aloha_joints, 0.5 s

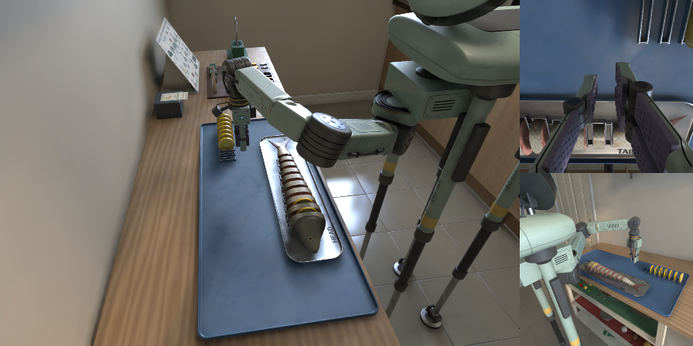R joints -41 110 78 107 67 94 -69, 657 -130 108, 0 0 -100, 0 -100 0, 18. Torso joints 563. Base. Camera 708 758 700, -9 -77 -63, -99 14 -2
[-0.715, 1.924, 1.369, 1.876, 1.169, 1.649, -1.212, 0.15, 0.563, 0.000, 0.000, 0.000]

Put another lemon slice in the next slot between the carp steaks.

[-0.372, 1.906, 1.473, 1.536, 1.241, 1.670, -1.197, 0.15, 0.563, 0.000, 0.000, 0.000]
